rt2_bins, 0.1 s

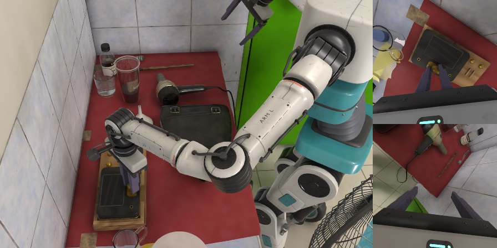R 458 -191 224, 50 4 -86, 84 -26 48, 112. L 404 518 84, 0 0 -100, 96 -27 0, 24. Base. Camera -67 960 982, 38 -59 -72, -84 -55 1

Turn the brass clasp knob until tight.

0 128 128 128 128 128 128 32 128 128 128 128 128 123 220 128 128 128
